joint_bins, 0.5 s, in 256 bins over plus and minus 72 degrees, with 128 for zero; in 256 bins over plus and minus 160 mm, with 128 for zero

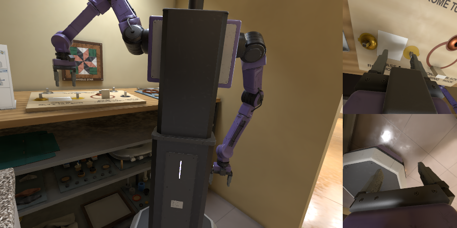R joints 39 23 40 65 -147 -26 118, 200 -240 421, 0 0 -100, 0 -100 0, 94. L joints 150 25 -81 115 53 -49 -55, 122 630 947, 0 1 -100, 71 -71 -1, 64. Torso joints 757. Base. Camera -750 -1 1082, 96 8 -27, 10 -99 7

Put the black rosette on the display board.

128 128 128 128 128 128 128 255 124 104 150 145 134 132 145 173 128 128 128 128
